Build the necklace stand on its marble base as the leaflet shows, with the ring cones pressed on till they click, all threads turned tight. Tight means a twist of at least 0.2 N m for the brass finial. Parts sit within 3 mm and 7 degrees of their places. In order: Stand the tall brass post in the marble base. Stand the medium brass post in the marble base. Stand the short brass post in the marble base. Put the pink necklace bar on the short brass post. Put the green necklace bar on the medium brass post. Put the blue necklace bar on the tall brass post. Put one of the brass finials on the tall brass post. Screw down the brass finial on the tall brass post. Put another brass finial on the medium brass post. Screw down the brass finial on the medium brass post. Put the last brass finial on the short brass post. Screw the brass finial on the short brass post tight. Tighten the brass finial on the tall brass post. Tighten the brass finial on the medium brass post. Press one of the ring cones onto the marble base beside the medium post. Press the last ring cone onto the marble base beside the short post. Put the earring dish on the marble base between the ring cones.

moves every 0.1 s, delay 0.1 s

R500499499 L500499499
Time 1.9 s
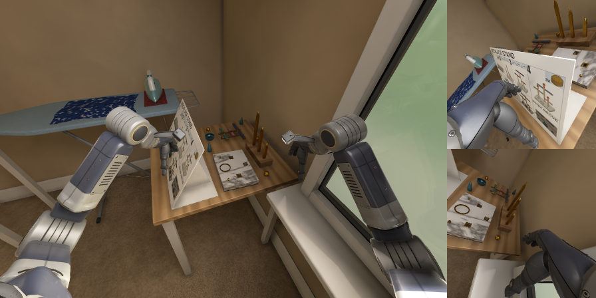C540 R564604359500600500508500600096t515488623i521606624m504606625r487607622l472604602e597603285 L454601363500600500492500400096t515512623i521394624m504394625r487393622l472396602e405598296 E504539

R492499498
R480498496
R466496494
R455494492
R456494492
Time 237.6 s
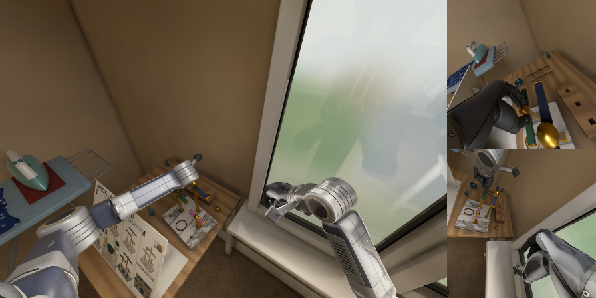C540 R538621326500600500465500594011t515529624i515565625m506543574r490540566l478539560e586626263 L451652368507599510583500444020t516471624i523436625m507436625r491460560l479461554e409600298 E504539

L500499499500549500500t499486496i499507498r499499498e464483473
L500499499500548499500t500485495i499508498m499508497l500499499
L500499499500547499500t500486496i499507498m500508497e475473485
L500499500500534499500t500493498i500503499m500504499
L500498500500515499500t500501500i500499500m501500500r501500500
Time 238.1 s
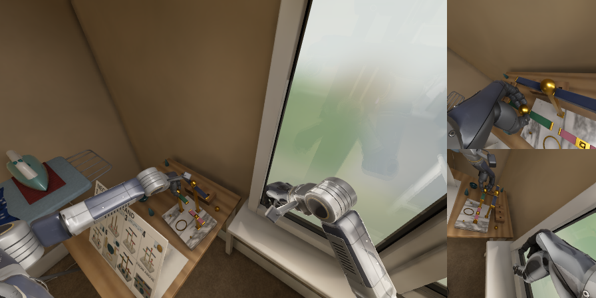C540 R539621326500600500465500594011t515529624i515565625m506543574r490540566l478539560e586626263 L451652367512599501508500400019t516470624i523436625m506436625r490459557l479460552e391590285 E504539

L501499500500504500500t500502500i500498500m500498500
Lt500503500i500497500m500497500
L501499499500488500500t500503500i500497500m500497500
L499499499500469500500t500502500e513520506
L499499499500456500500r499501502l500501502
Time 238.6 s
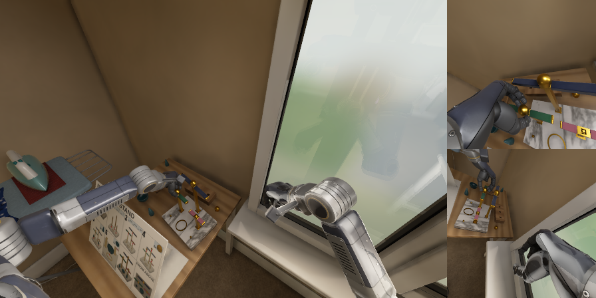C540 R538622326500600500465500594011t515529624i515565625m506543574r490540566l478539560e586626263 L451652368512599500500500400026t515474624i524433625m506433625r491459557l479460552e390589285 E504539

L500499499501451500500i500499500r499501506l500501505e530522522
L501500499500450500500t500501500
L501499499500450501500e541514531
L501500498500450501500r500500502l500500502
L501499499500450501500r500500502e546506529
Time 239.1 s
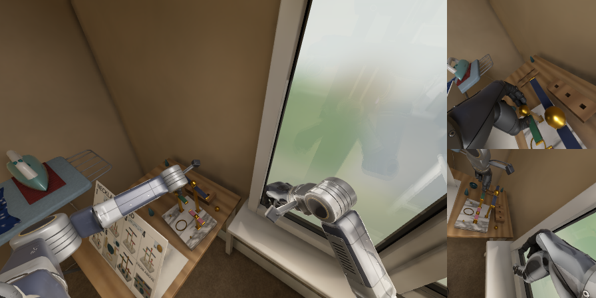C540 R538622326500600500465500594011t515529624i515565625m506543574r490540566l478539560e586626263 L450652368509599509577499436028t515475624i524431625m506432625r490460563l478461557e406600295 E504539

L502500498499451501500r500500502l500500502
L502499499500451501500
L502500498500462500500t500496500i500505500m500505500r500499501l501500501e534496517
L501499498500482500500
Li500505500m500505500
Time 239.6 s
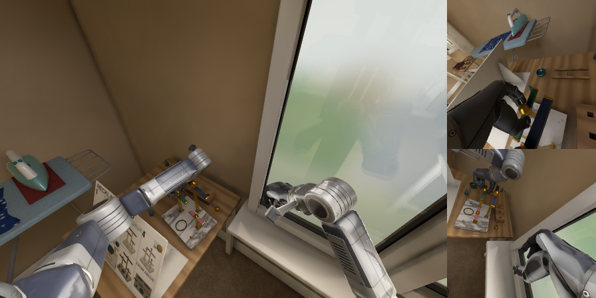C540 R538622326500600500465500594011t515529624i515565625m506543574r490540566l478539560e585626263 L451652368498599512599500512028t515475624i524432625m506432625r490460565l478461559e428601307 E504539

Lt500497501i500500499m500499500
Lt500498499i500502499m500502499
Lt500491498i499505499m500505498r500500498l500500498
Lt501486495i499509498m500509497r500500497
L499499499500511500500t501485496i499509498r500500497l501500497
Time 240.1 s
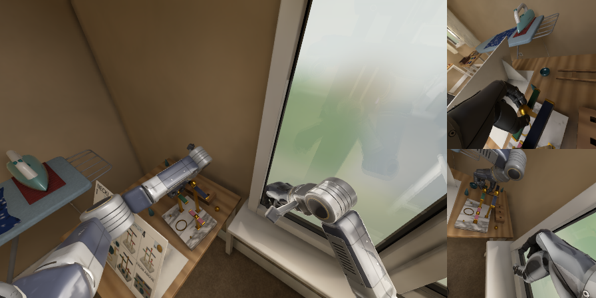C540 R538622326500600500465500594011t515529624i515565625m506543574r490540566l478539560e586626263 L451652368497599512598500521020t515471624i524435625m506436625r490460565l479461559e429601308 E504539

L499499499500531500500t501484495i499509497m500508497r500500497
L499499499500544500500r500500497l501499498e462501482
L499499498500548500500r500500497l500500498
L499499499500549500500i498509498r500500497l500500498e456494475
L499499500500549500500
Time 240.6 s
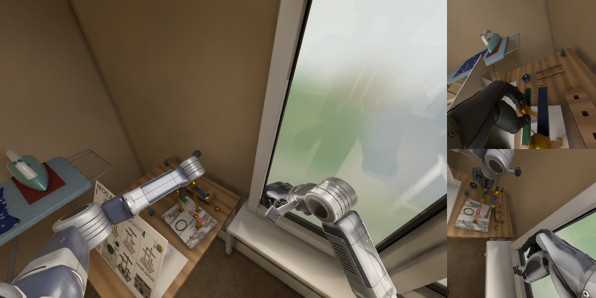C540 R538621326500600500465500594011t515529624i515565625m506543574r490540566l478539560e586626263 L451652368503599512596500473018t516470624i524437625m507437625r490460561l479460555e415601301 E504539

L499499500500548499500r500499498l500499498e460488472
L500499499500548499500
L500499499500548500500e468479477
L500499500500547500500r499499498l500499499
L500499501500538499500t500491498i499505499m500504499r500499499e482475492
